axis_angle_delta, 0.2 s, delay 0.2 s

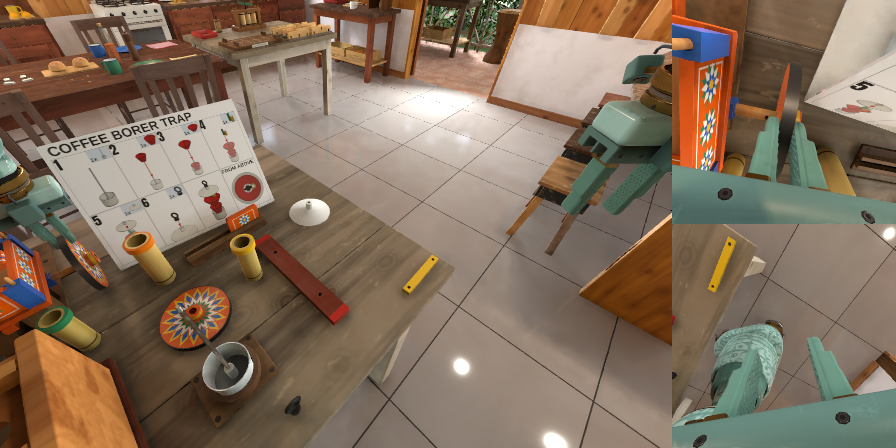R 433 -333 318, 1 0 -100, 0 -100 0, 44. L 531 551 138, 0 0 -100, 71 -71 0, 11. Base. Head 0 45. Camera 168 0 546, 71 0 -71, 0 -100 0

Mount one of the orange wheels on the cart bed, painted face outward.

right position: 0.0 0.0 0.0
left position: -0.5 0.5 0.0; rotation: -0.07 0.84 -0.54 0.2; gripper: 0.0
base: 0.0 0.0 0.0
